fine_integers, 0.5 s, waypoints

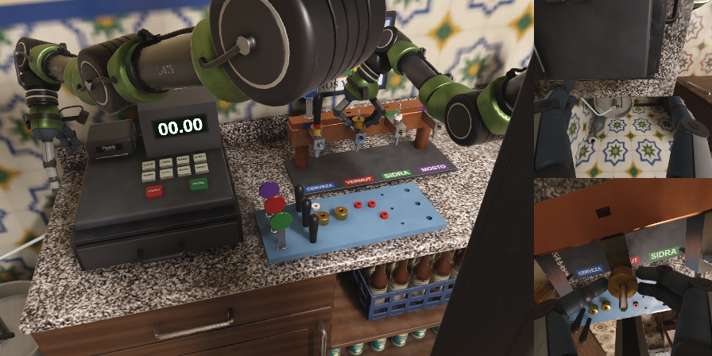R 680 -120 1075, 0 -2 -100, -15 -99 2, 33, tips 0 -25 129, 12 24 130, -12 24 130. L 580 627 1149, 0 0 -100, -99 12 0, 126, tips 0 75 145, 12 -74 147, -12 -74 147. Base. Camera -289 327 1687, 79 -15 -60, -21 -98 -4
67960,-11962,107530,31162,-2339,-16,3255,0,-2549,12950,1152,2413,12966,-1151,2418,12999,58027,62729,114948,20821,-23510,-10,12610,0,7518,14543,1151,-7408,14653,-1151,-7408,14653,0,0,0

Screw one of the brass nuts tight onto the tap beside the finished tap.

68088,-11878,107730,30980,5407,7,1053,0,-833,11947,1151,1176,12515,-1152,1230,12454,58018,62751,114924,20819,-23508,-11,12610,0,7519,14542,1151,-7409,14653,-1152,-7409,14653,10,-26,-6
